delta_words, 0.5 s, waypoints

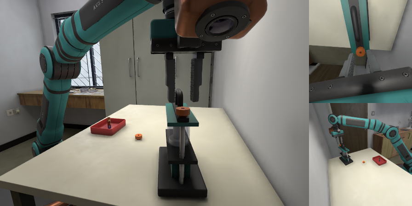R 50 49 283, 0 100 0, 100 0 5, 31. Camera 1090, 0 22 98, 100 2 0

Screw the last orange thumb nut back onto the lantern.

R left 31 up 39 away 68 ccw 20
